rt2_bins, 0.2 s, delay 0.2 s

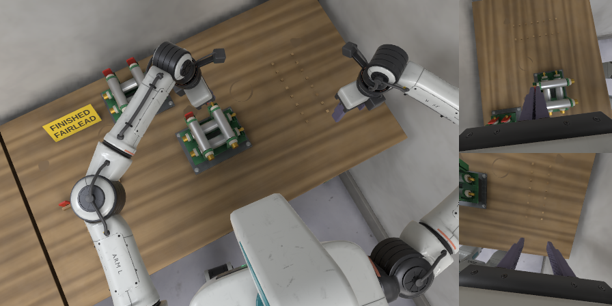R 419 -341 179, 0 0 -100, 15 -99 0, 60. L 574 -11 180, 4 -25 -97, -99 -15 0, 3. Base. Camera 187 57 1128, 23 -7 -97, -32 -95 -1

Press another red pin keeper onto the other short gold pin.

0 128 128 128 128 128 128 135 128 128 125 128 128 128 255 128 128 128
